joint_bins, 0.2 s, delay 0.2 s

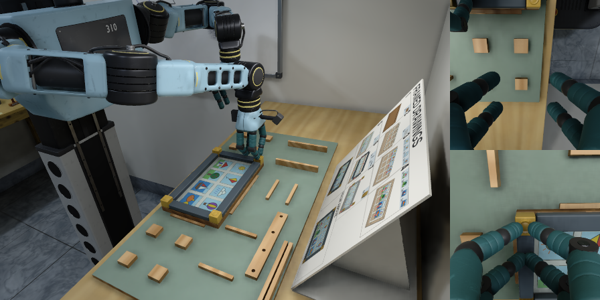R joints 82 -19 -105 56 -91 75 -13, 416 162 55, 3 0 -100, -1 -100 0, 4, tips 18 -10 131, 19 11 131, -19 5 130, -19 -6 130. L joints 61 84 -66 142 85 -89 57, 311 267 149, 0 0 -100, -100 1 0, 50, tips 19 33 131, 19 -33 131, -19 -33 131, -19 33 131. Torso joints 702. Base. Camera 720 -497 492, -44 74 -50, 88 47 -9

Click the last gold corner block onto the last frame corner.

132 130 129 133 128 129 131 0 128 128 128 128 128 128 128 128 128 128 128 128 128 128 128 129 128 128 129 114 128 128 128 128 128 128 128 128 128 128 128 128 128 128 128 128
